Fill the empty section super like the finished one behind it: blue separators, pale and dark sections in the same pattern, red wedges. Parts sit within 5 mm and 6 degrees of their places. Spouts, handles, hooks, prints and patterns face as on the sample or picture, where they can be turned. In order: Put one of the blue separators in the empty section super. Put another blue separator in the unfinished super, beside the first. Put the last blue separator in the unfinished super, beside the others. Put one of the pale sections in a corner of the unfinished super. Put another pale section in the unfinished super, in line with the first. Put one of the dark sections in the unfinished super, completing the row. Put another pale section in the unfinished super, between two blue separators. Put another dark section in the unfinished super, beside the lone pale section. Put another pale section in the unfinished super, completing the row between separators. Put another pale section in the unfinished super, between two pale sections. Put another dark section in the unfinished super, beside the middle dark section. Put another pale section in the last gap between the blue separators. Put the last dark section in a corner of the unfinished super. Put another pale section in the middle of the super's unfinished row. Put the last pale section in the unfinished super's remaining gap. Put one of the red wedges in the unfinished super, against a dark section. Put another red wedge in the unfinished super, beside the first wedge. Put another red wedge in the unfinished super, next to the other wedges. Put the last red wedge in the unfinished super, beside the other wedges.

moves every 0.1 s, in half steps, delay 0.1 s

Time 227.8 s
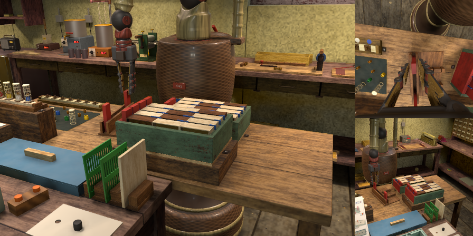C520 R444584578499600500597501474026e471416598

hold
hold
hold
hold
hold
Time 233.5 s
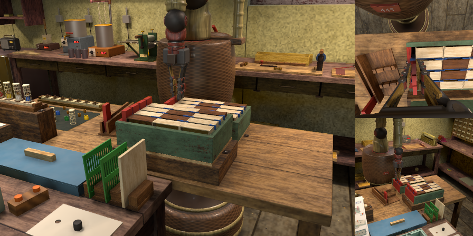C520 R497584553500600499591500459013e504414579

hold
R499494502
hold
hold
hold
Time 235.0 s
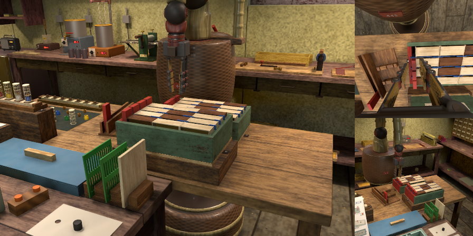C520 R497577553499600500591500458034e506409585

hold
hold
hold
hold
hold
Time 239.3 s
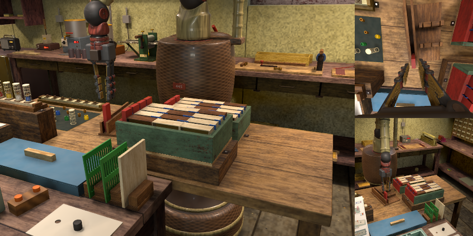C520 R432576531500600500595500469028e471421578

hold
hold
R502514505500496500500
R501528509500492500500
R501538509
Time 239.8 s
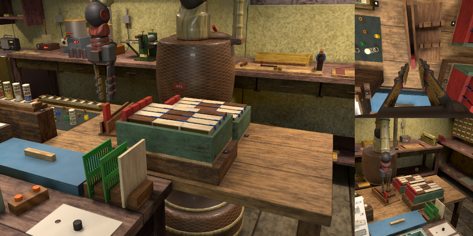C520 R432578531500600500596500471028e471421577

R499532504499498502500
R503520503
hold
hold
R501496503500500500479
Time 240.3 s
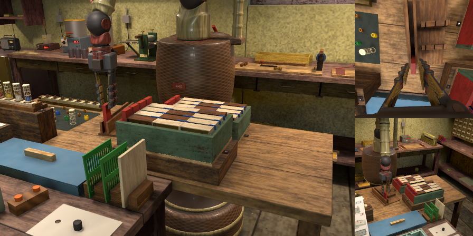C520 R432584532500600500596500473028e469426575

hold
hold
R500498500
hold
hold
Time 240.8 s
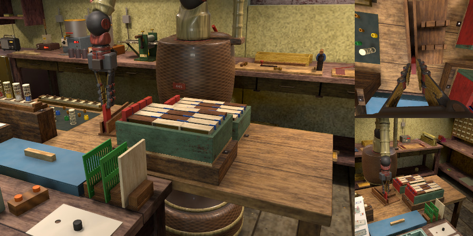C520 R432584532500600500596500473014e469426575

hold
R501498503
hold
hold
hold
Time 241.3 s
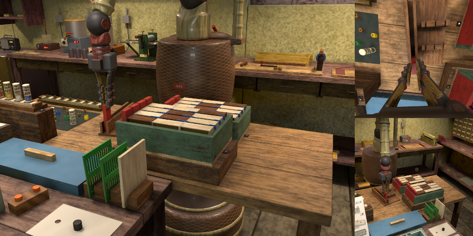C520 R432584532500600500596500473013e469426575

hold
R501474503
R501446503
R502414501
R507402505
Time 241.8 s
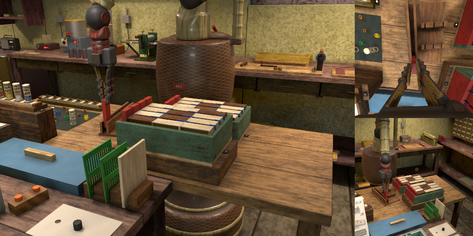C520 R432577532500600500596500473013e471422577

R526400511500502500500
R549412522
R573432533501504498500
R586450538501506498500
R595466543501506498500
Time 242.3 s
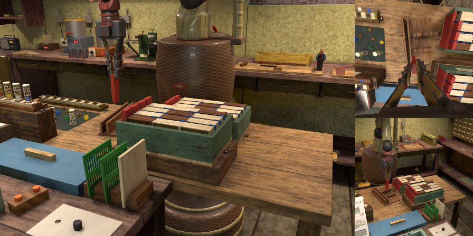C520 R443555537499600499596500471013e484407589

R597474544501506498500
R598478546501506498500
R598480546501506498500
R598480546501506498500
R598482546501506498500
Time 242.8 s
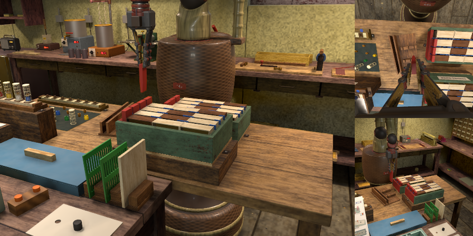C520 R469549548499600499594501465013e500397602

R596484546501506498500
R596488546501508498500
R596498546
R591514544501506496500
R566538535
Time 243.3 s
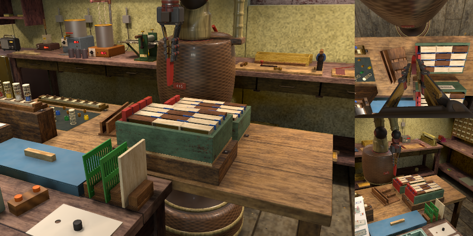C520 R494548559498600499592501460013e513393616

R539556521
R517552511501502498500
R505534504
R501516504
R501506504
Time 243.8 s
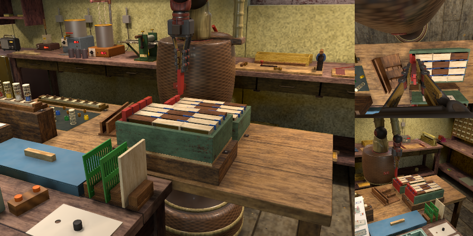C520 R502559563500600500591501458013e513396609

R499500504
hold
hold
hold
R499498502
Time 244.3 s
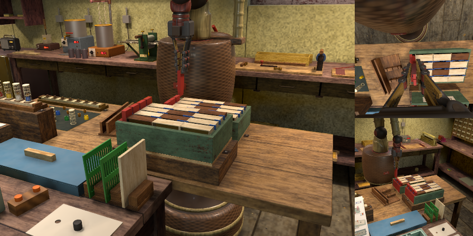C520 R502560563500600500591500458013e513397608

hold
hold
R497498503
hold
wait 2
R500502506499500497500
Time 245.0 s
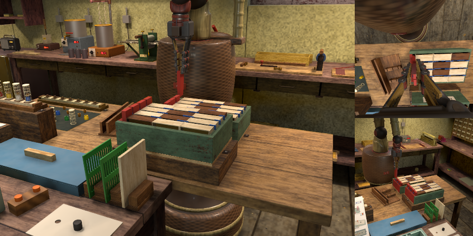C520 R502560563500600500591500458013e512397608

R499508508497500497500
R498514506
R498516499
R497518497
R497524497
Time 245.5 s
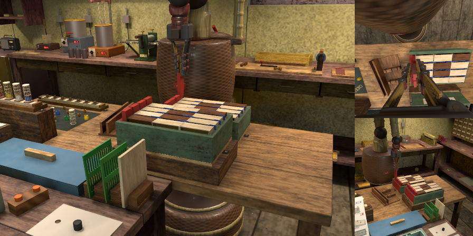C520 R501563563501600499591499458013e511399605

R497540501
R501556504
R501562504
R499562504
R499554504
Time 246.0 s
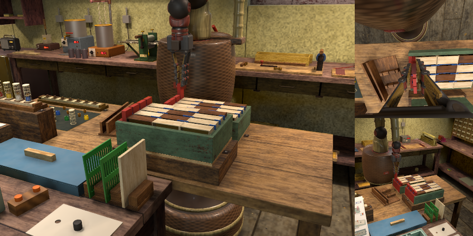C520 R501575563501600498591499458013e508406594

R499542504502500501521
R499526504
hold
hold
hold
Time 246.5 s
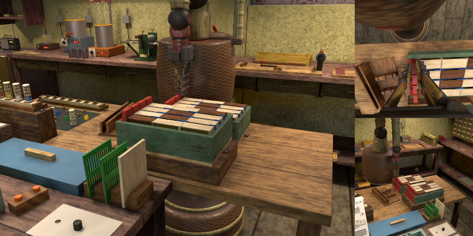C520 R501583562501600499591499458013e507412586

hold
hold
R501496504
hold
hold
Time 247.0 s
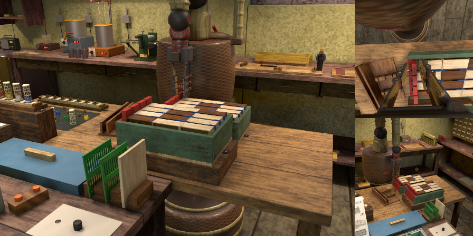C520 R501584563501600499591499458034e506413586

hold
R499480502
R499466502
R499462502497500501500
R502472505497500503500
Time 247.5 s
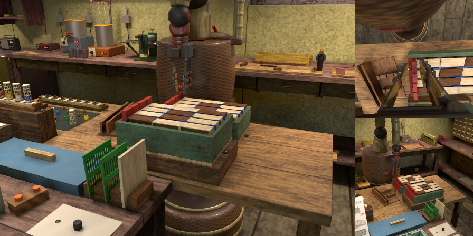C520 R501579563501600499591499458034e507410588

R502482501
hold
hold
R497498501500500500466
hold
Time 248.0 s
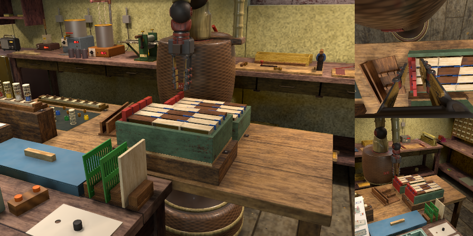C520 R502577563499600497591500458034e509407592

hold
hold
hold
hold
hold
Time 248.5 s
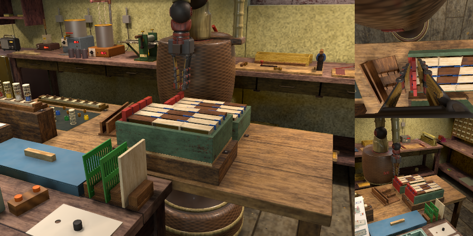C520 R502577563499600497591500458017e509407592

hold
hold
hold
R499500502
R499516504
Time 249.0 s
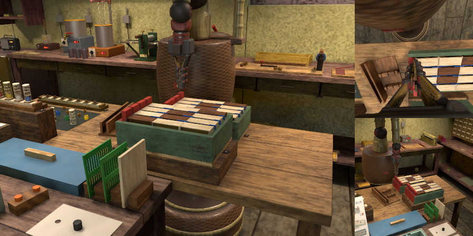C520 R502577563499600497591500458000e509407592

R499534504
R499544504
R500538500
R499534502
R499536502
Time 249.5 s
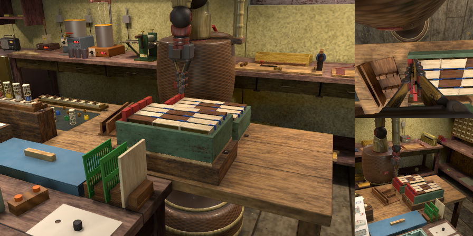C520 R502582563499600498591500458000e507411586

hold
hold
R499500497500500500500
hold
hold
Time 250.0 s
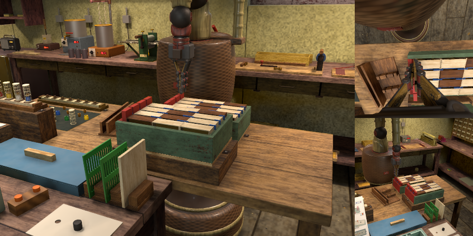C520 R502581562499600498591500458000e508411587

hold
hold
R500498506
R500496506
R501490504500500500540
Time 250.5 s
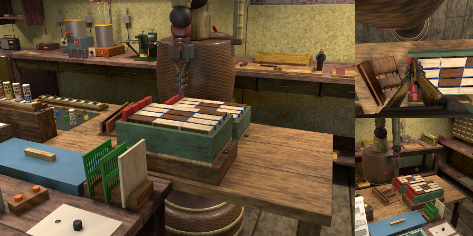C520 R502581562499600498591500458000e508411587

R499470502500500500540
R497446501500500500540
R495422502500500500540
R490408505500500500540
R475404506500500500540
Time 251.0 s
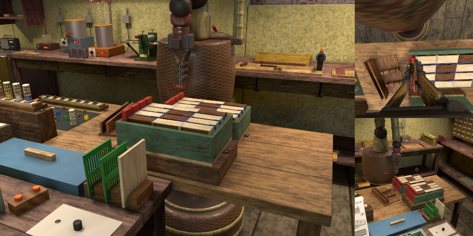C520 R501569562499600498591500459002e510404596

R461412507501500498540
R459430506501500498540
R466452505502500501540
R480476503502500501540
R493490502502500501540
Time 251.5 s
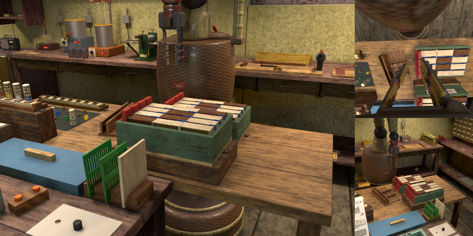C520 R493551564500600498591499459044e512393616

R499498504502500501540
R499498504499500502540
R499498504500500500540
R499496504500500500540
R499498502500500500540
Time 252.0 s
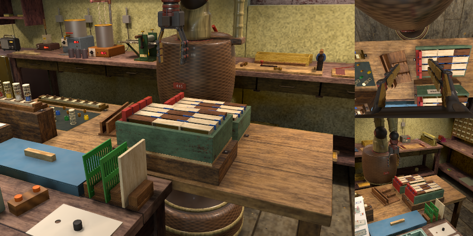C520 R493551564499600498591500459089e512393616

R499498502500500500538
hold
hold
hold
hold
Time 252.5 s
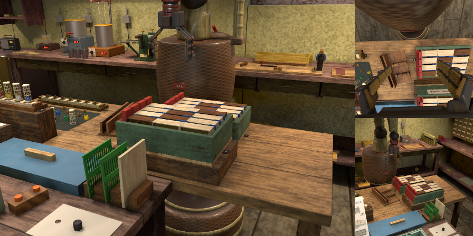C520 R493551564499600499591500459132e512393616

hold
hold
hold
hold
hold
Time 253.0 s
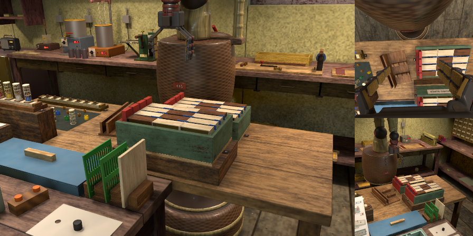C520 R493551564499600498591500459131e512393616

hold
hold
hold
hold
hold
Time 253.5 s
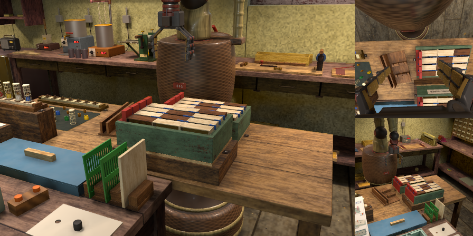C520 R493551564499600498591500459131e512393616

done
